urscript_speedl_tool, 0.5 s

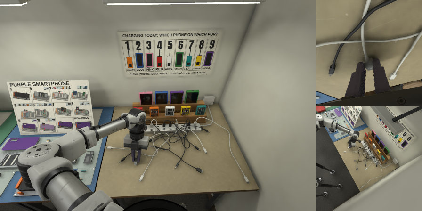R -108 702 351, -6 89 -45, 99 1 -12, 15. Base. Head -3 44. Camera 723, 0 69 72, 100 0 0

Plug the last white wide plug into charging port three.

speedl(in_tool([-0.028, 0.020, -0.149, -0.02, 0.32, -0.04]), a=5)
rq_move(255)
set_base([0.000, 0.000, 0.000])
set_head([0.00, 0.00])
